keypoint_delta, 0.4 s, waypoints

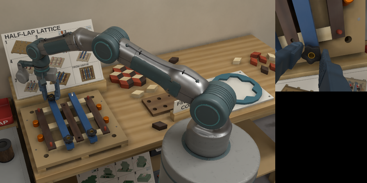R -388 980 1239, 0 100 0, -100 0 5, 39. Base. Camera 1077, 1 60 80, 100 -2 0

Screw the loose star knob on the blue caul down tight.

R499500500510500501489500500 B500500500
